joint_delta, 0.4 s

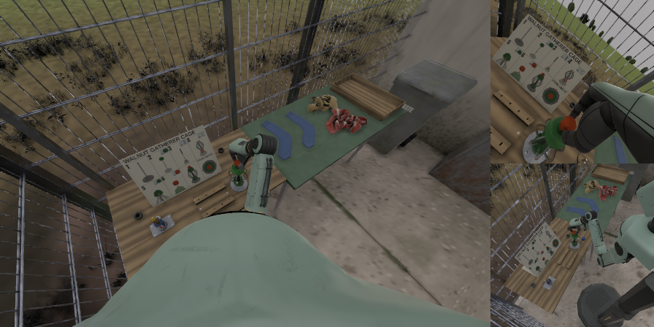R joints 16 12 113 30 -98 -39, 582 -23 228, 2 3 -100, 82 58 4, 13, tips 20 33 148, 21 77 150, 8 54 75, -14 52 67. Torso joints 781. Base. Camera 101 -7 929, 55 -6 -83, -10 -99 0

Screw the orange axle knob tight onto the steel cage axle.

R462457556382563670487t503525492i504476491m500500500r500500500 B500500500
